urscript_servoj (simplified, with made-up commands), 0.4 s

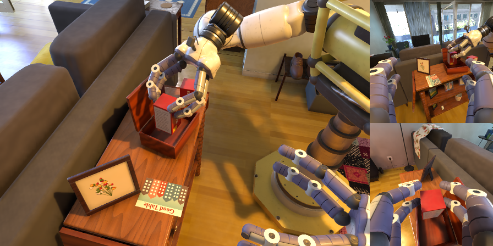R joints 64 31 -42 125 -139 86 -60, 783 -103 210, 75 41 -52, 54 -83 12, 51, tips 29 -40 233, 29 37 232, -29 46 234, -29 -47 234. L joints 20 38 13 132 -95 61 -111, 667 307 270, 64 -76 -7, -76 -63 -14, 202, tips 29 117 235, 29 -117 234, -29 -117 234, -29 117 234. Torso joints 335. Camera 918 483 759, -22 -64 -73, -95 32 0
right: servoj([1.1095, 0.5435, -0.7364, 2.1868, -2.4197, 1.4983, -1.0448])
right: rq_move(190)
right: set_thumb([0.029, -0.040, 0.233])
right: set_index([0.029, 0.037, 0.232])
right: set_middle([-0.029, 0.046, 0.234])
right: set_ring([-0.029, -0.047, 0.234])
left: servoj([0.3459, 0.6697, 0.2257, 2.3115, -1.6558, 1.0560, -1.9439])
left: rq_move(0)
left: set_thumb([0.029, 0.117, 0.235])
left: set_index([0.029, -0.117, 0.234])
left: set_middle([-0.029, -0.117, 0.234])
left: set_ring([-0.029, 0.117, 0.234])
set_torso([0.335])

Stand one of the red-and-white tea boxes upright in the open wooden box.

right: servoj([1.1014, 0.5431, -0.7371, 2.1832, -2.4255, 1.4876, -1.0484])
right: rq_move(191)
right: set_index([0.029, 0.036, 0.232])
right: set_middle([-0.029, 0.036, 0.232])
right: set_ring([-0.029, -0.037, 0.232])
left: servoj([0.3446, 0.6689, 0.2262, 2.3122, -1.6567, 1.0552, -1.9439])
